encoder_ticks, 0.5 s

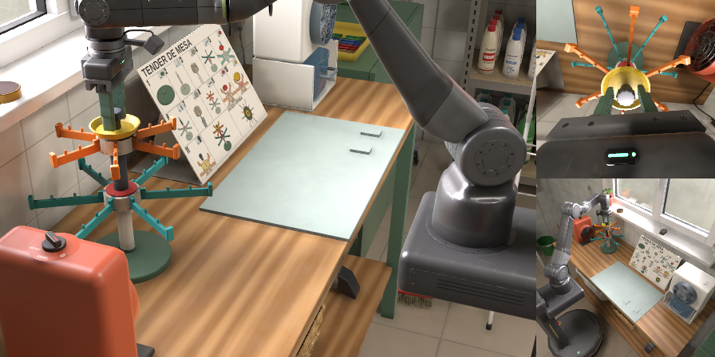R joints -25 49 41 0 89 -166, 683 215 305, 0 0 -100, -19 98 0, 42. Torso joints 537. Base. Camera 2 1255 859, 31 -82 -49, -94 -35 1
1767,2611,2519,2048,3061,158,42,537,0,0,2048

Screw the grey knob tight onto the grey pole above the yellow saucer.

1767,2611,2518,2047,3063,159,21,537,0,0,2048
